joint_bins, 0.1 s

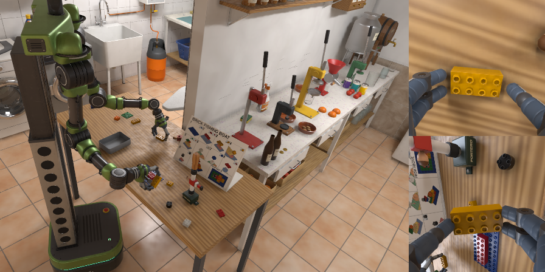R joints 62 -16 105 81 -88 83, 396 -388 145, 63 22 -75, -64 -41 -65, 57, tips 0 -37 145, 12 37 146, -12 37 146. L joints -3 8 77 34 -62 120, 553 139 26, 0 0 -100, 60 -80 0, 76, tips 0 47 145, 12 -46 146, -12 -46 146. Torso joints 816. Base. Camera 133 -1497 1259, 34 74 -58, 93 -33 12

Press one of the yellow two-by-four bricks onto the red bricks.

128 128 128 128 128 128 85 128 128 128 128 128 128 128 128 128 128 128 128 128 128 128 154 128 128 128 128 128 128 128 128 128 128 128 128 128
